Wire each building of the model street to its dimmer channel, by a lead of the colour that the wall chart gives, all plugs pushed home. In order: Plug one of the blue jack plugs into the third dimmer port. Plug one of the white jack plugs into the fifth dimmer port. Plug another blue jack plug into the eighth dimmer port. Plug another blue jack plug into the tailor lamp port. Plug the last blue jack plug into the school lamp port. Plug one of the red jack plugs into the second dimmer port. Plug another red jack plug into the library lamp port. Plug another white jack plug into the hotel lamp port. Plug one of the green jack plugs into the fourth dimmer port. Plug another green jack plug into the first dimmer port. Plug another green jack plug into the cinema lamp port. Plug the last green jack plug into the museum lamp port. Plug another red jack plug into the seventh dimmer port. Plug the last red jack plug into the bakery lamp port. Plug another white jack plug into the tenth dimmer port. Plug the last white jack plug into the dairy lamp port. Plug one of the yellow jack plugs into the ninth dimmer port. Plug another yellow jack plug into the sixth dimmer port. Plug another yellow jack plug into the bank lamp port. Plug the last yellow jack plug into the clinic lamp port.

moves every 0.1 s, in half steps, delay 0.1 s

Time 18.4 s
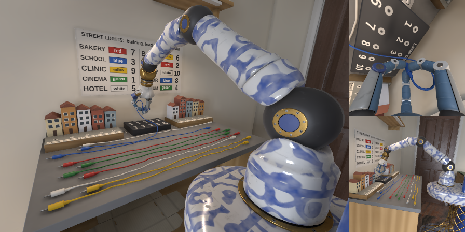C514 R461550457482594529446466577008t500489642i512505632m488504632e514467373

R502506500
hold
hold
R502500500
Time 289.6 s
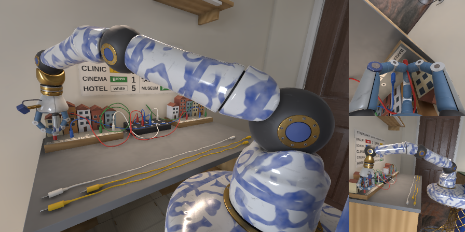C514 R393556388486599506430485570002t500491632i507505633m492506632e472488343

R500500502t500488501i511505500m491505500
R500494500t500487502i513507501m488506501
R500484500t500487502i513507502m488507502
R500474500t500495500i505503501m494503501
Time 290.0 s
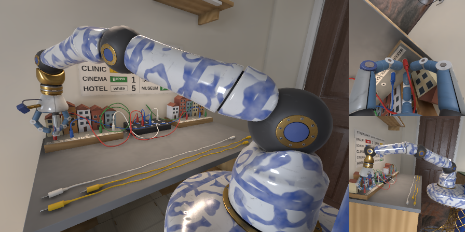C514 R393556388486599506430486570023t500480633i517509632m484509632e472488344

R500464500500502500500t500500499m499501500
R504436499500504500500t500501500
R511412494498510502500t500501500
R523408478491526502500
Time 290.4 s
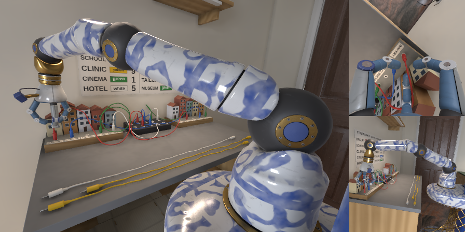C514 R393543387485599506433485573028t500478633i520511633m481511632e474484344

R535426458487542503500
R547458440483552505500
R560484429481558504500
R564498425479562502500
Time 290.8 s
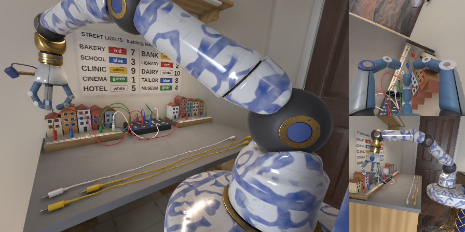C514 R401532378483599501459492591028t500478632i520511633m481511632e480469337

R566500426479562502500e552430437
R567502424480562500500e555438442
R564504425478560499500e554448454
R562516429478560498500
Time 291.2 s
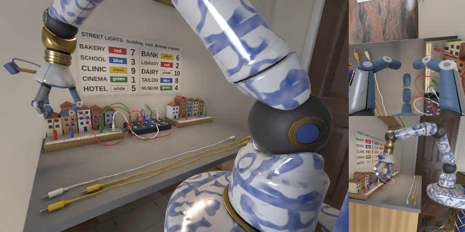C514 R415533361480598495504506600028t500478632i520511633m481511632e492452323

R564530427476560497500
R562546425476560495500
R562560429476560495500
R556572434479554494500
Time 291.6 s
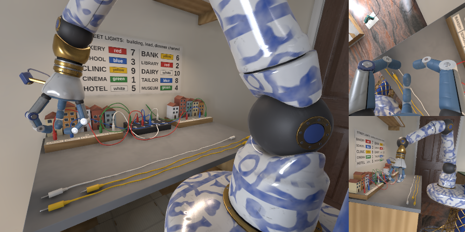C514 R428540346478597488547521586028t500478632i520511633m481511632e504444316

R551578441481548494500
R538566455485538495500
R529552467489528496500
R519532479492516498500
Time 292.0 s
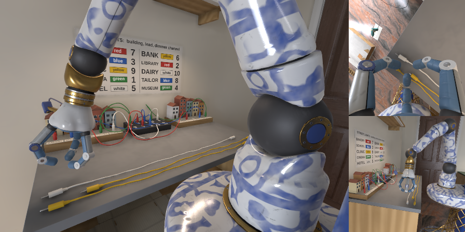C514 R438555334477596484573529562028t500478632i519511633m481511632e506442313

R508516489496508499500
R505504497498504500500
hold
hold
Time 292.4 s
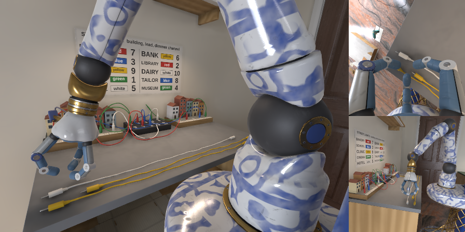C514 R440558332476595482577530557028t500478632i520511633m481511632e506442313

hold
hold
R493510494500496500500
R484520491500490498500
R478532487500488498500
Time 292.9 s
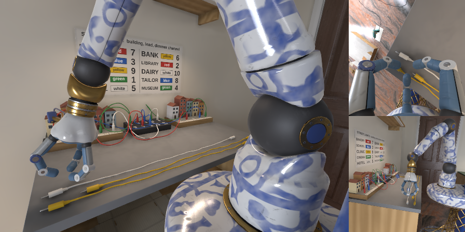C514 R438560331477596482575529559028t500478632i520511633m481511632e503444313

R479538485500486500500
R484534489
R491526492500496500500
R496518497500498500500
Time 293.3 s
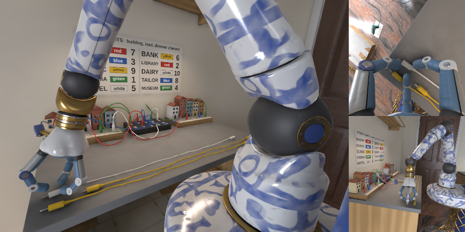C514 R435567329479596480571529564028t500478632i519511633m481511632e498447313

R498514500
hold
hold
hold
R500502500t500505500i496498500m504498500
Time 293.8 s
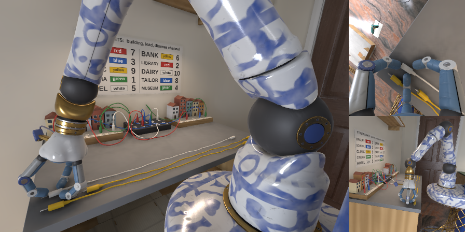C514 R435569328479596480571529565028t500478632i519511632m481511632e496449314

hold
hold
R500502500t500498500i496498500m504498500
Ri496498500m504498500
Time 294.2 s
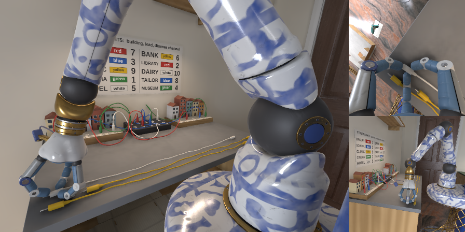C514 R435569328479596480571529565020t500482632i516509632m485509632e495449314

R500502500m504498501
Ri496498501m504498501
Rt500501500i500500501m499500500
R500494500t500507497i492496495m507496495
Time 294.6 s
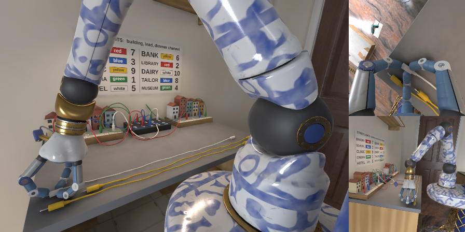C514 R435569329479596480571529564016t500479632i512507633m488507633e495449314

R500488500t500513492i485492487m515492487
R504476503t500516490i480489481m520489482
R509468506t500514491i482490483
R514466509i482491484m519490484
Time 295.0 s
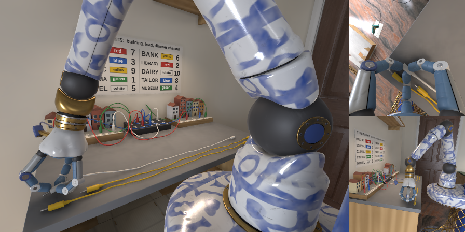C514 R435565329479596480571529564012t500483631i511505631m489506631e499447313

R518470512
R516478511500500500500
R513486509
R505492505
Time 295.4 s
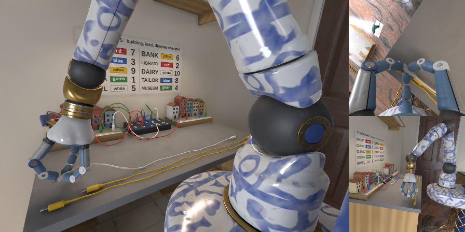C514 R439560331479596480571529565012t500483632i511505631m489506631e503444314

hold
hold
hold
Rt500508506i485493488m514493489
hold
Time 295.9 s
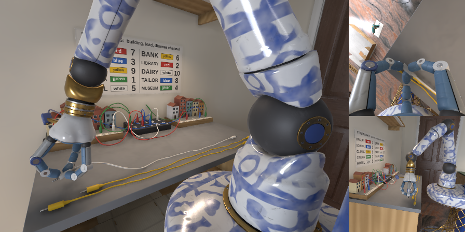C514 R439560331479596480571529565011t500483632i511505631m489506631e503444314

Rt500507505m515493489
Rm515495489
Rt500505499i484495488
Rt500506499i484496489m516496490
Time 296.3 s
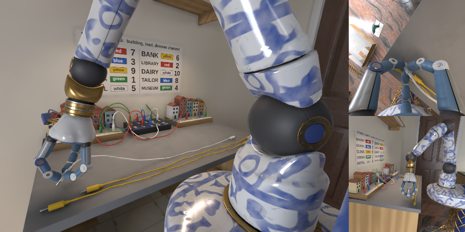C514 R439560331479596480571529565009t500487640i511504631m488504631e503444314

hold
hold
hold
hold
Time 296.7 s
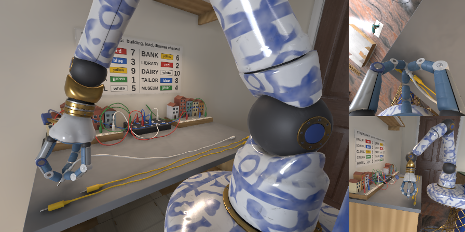C514 R439560331479596480571529565008t500488641i511504632m488504632e503444314

hold
hold
hold
hold
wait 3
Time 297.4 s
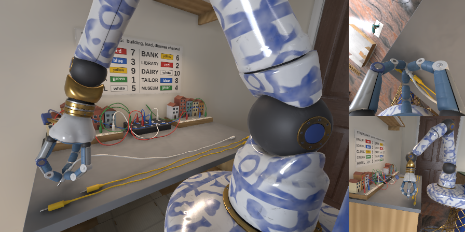C514 R439560331479596480571529565008t500488641i511504631m488504632e503444314

hold
hold
hold
hold
hold
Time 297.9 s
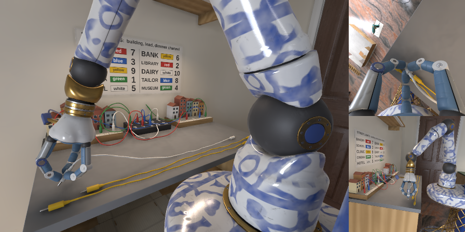C514 R439560331479596480571529565007t500489641i511504631m488504632e503444314

R506492511502496500500
R513482527506492501500
R522466553509484504500
R529452575513476505500
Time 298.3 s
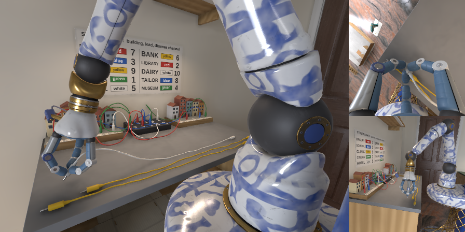C514 R441557335479596482568528568007t500489641i511504631m488504632e505443315

R538440596518472504500e540480514
R542436605522468502500e540482514
R545440611522466502500e535486519
R546450614522466502500
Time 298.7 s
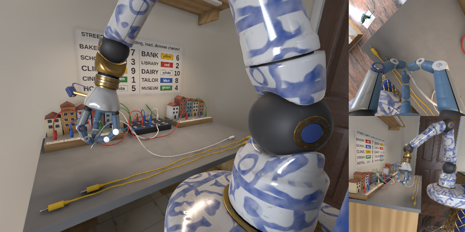C514 R449545356478597490550520584007t500489641i511504631m488504632e513439318

R547460618522464501500
R549470620523464499500
R550482623523464499500
R548492622525464499500
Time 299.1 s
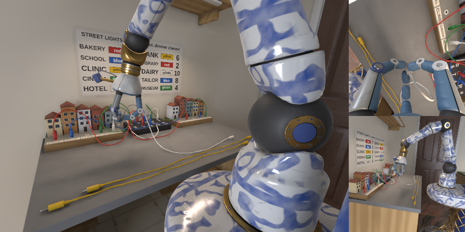C514 R460536385478598501522504597007t500489641i511504631m488504632e517438326

R548498622525464497500
R550500623523464497500
R550500623523464497500
R550500625524464495500
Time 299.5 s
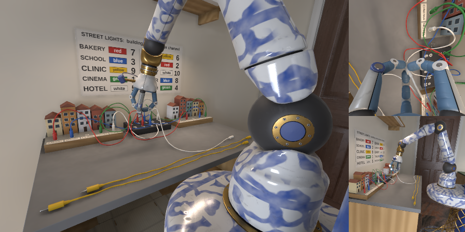C514 R469536408478597510498490599008t500488641i511504631m488504632e515441334

R548500622524464493500
R548500622524466493500e492528560
R548500622524466493500e497532563
R547506620524464493500e504536568
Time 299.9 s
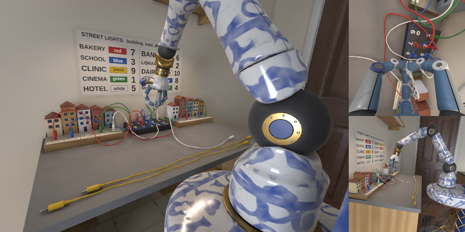C514 R480536435479596520472475593008t500488641i511504631m488504632e513446347

R542530605524468493500
R531554580520472494500
R515564544513482495500
R505562517511490498500
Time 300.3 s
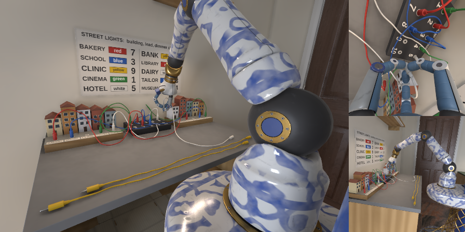C514 R489546456479593529449464579008t500488641i511504632m488504632e514456363

R498542502506494499500
R498522498
R498508500
hold
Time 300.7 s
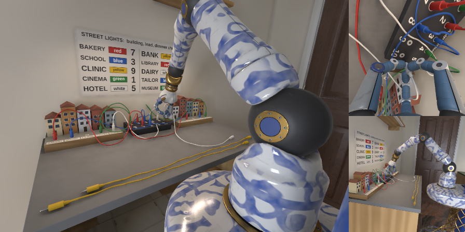C514 R489552456479593531447463576008t500488641i511504632m488504632e514457365

hold
hold
hold
R498504498500500498500
R499508496503502496500
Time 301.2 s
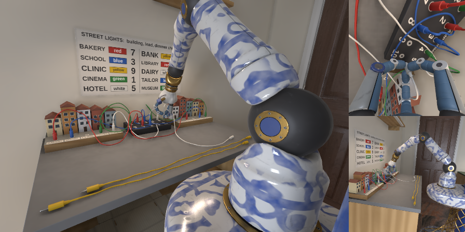C514 R488552456479593531447463576008t500488641i511504632m488504632e514457365

R498512491503502495500
R496514491501502494500
R496514497
R501514506
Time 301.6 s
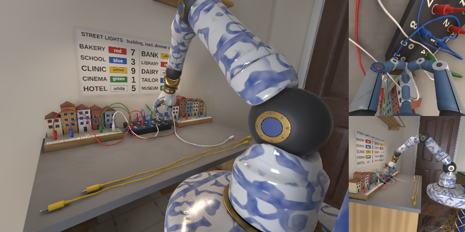C514 R488554455482593532447463576008t500488641i511504632m488504632e512458364

R502510509
R501508506
R501508504
R502508502
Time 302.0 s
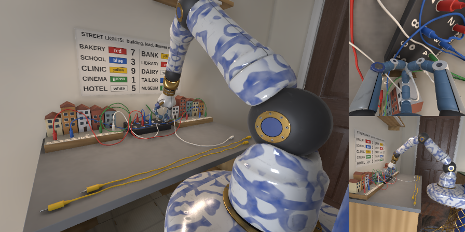C514 R488557456483593532447464576008t500488641i511504632m488504632e511459365

R500512502
R500514500
R500514500
R500512500
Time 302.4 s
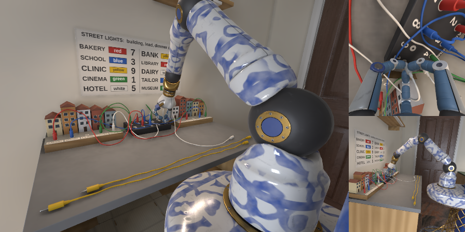C514 R488558456483593532447464576008t500488641i511504632m488504632e511460366

hold
hold
hold
hold
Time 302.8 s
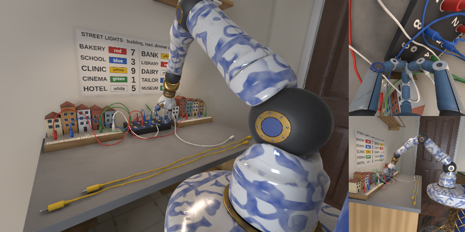C514 R488559456482593533447463576008t500488641i511504632m488504632e511460366

R500504500t500502499i491498495m509498495
R500498500t500500501i499500500m501500500
Rt500499500i501500500m499500500
R500498500t500498500i502501500m499501500
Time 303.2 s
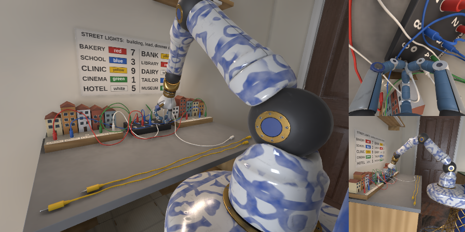C514 R488559456483593532447464576009t500488641i511504632m487504633e511460366

R498496502495500497500t500497499m498502500
R498490502487500491500t500497499i502502500m498502500
R499484504480500486500t500492496i507505500m493506500
R499480504477500485500t500491494i509507500m491507499
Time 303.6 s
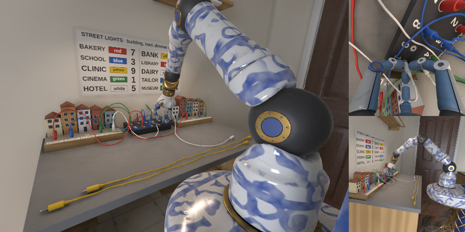C514 R488558456485595528446468578014t500485641i513505632m485505633e510462367

R499484504478500487500t500495494i506506501m495505500
R500488502482500488500t500499496i502503501m499502500
R500492502t500502497i499500500m502500500
R500498500i497498500m504499500
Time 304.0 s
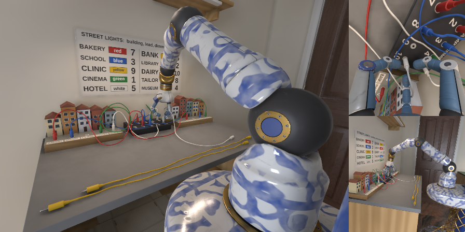C514 R488554456495599512443487581030t500478634i520512633m479511632e507470372

hold
Ri498499500
hold
R500500500498500500500t500502500i498499500m502499500
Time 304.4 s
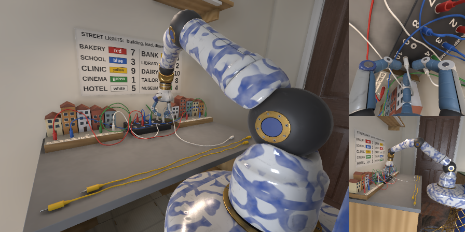C514 R488554456496599512443488581025t500479632i518510633m482510632e507469372

Rt500504500i496498500m504498500
R500500502t500504500i496498500m504498500
Rt500504500i496498500m504497500
Rt500504500i496498500m504497500
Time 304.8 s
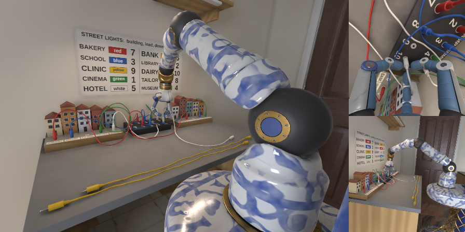C514 R488554456496599511443488581018t500483632i515508633m485509633e507470372

R500502500t500504500i496497500m504497500
Rt500504500i496497500m504498500
R500504500t500504500i495497500m505498500
R502504500t500504500i495498500m505498500
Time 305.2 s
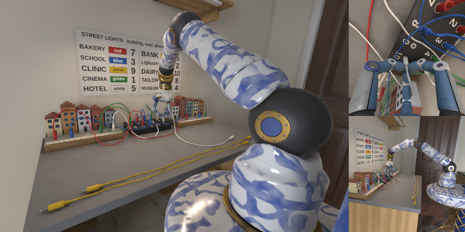C514 R488554456496599511443488581008t500488632i510506633m490506633e507470373

R500508500t500504500i495498500m505497500
R500510500t500502499i495498497m504497497
R500516500t500509493i487493489m513492489
R500522500t500515488i480489481m520489481
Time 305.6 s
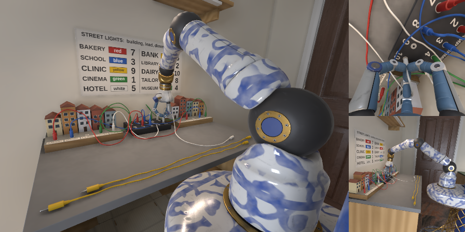C514 R488555456496599511443488581002t500490632i508504633m492505633e507471373

R500524500t500517487i478487479m521488479
R500524500t500516488
hold
R500518502
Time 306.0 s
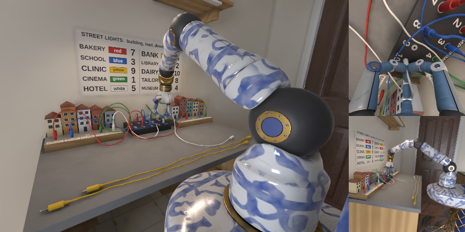C514 R488556456496599512443488581002t500490632i508505632m492505632e507471373

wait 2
R500512502t500514490i481489483m519489483
R500506502t500504496i492495492m508495492
R500504502t500492500i506503499m494503499
R500500500t500488501i511507500m489507500
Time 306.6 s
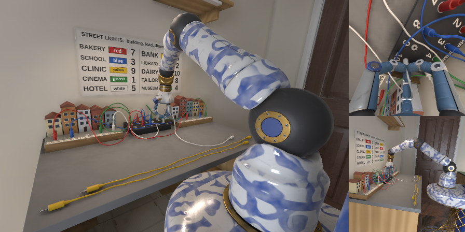C514 R488557456496599511443488581003t500489631i508504631m492504631e507471373

R500492500t500487502i513508501m487508501
R500482500i509505502
R500476500t500498500i503502501m497502501
R500466500500498500500
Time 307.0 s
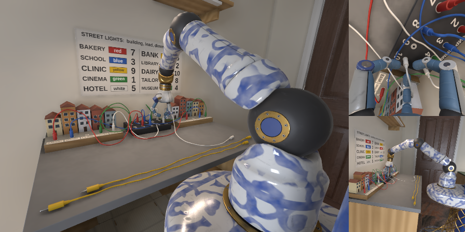C514 R488554456496599511443488581030t500477633i520511632m480512632e507470373

R500442500500496500500
R504420499500492498500
R527414489501478494500e515466479
R551422480502464490500e521454470
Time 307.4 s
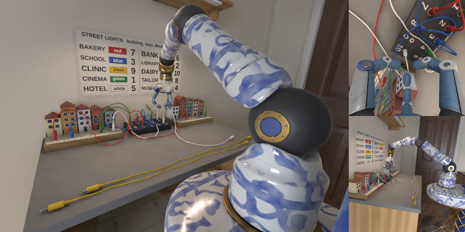C514 R489541456496599512439488578029t500478632i519512633m481511633e509467371

R574452470503452486500
R591482464503444484500
R598498461501442484500
R600500459500440482500
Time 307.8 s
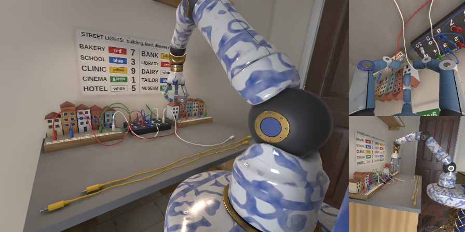C514 R505532450501599514414493551028t500478632i519512633m481511633e515455363

R598500459500440480500
R598502459500440480500
R600504459498442481500
R600512461496442481500
